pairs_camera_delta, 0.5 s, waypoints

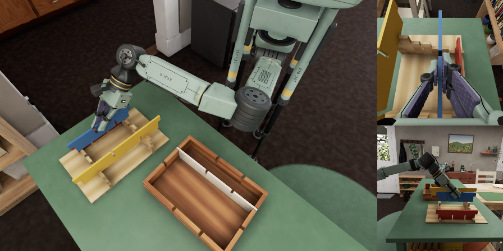R -286 -2 748, -50 80 33, -71 -60 38, 5. Camera 1620, 1 -55 -84

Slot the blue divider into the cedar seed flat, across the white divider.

position x=+68 y=-5 z=-78 rotation rx=-0.2 ry=-0.6 rz=-0.5 grip=-5
